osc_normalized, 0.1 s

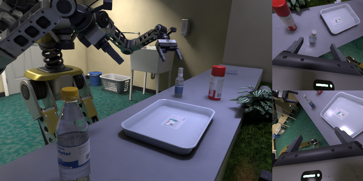R 453 -118 261, 8 78 -62, 85 -38 -37, 110. L 453 356 195, 60 -40 -69, -55 -84 1, 92. Camera 890 -602 321, -54 79 -28, 82 58 3

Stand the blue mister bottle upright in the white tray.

[0.000, 0.000, 0.000, 0.000, 0.000, 0.000, -1.00, -0.011, 0.023, -0.065, 0.015, 0.012, 0.051, -0.67]
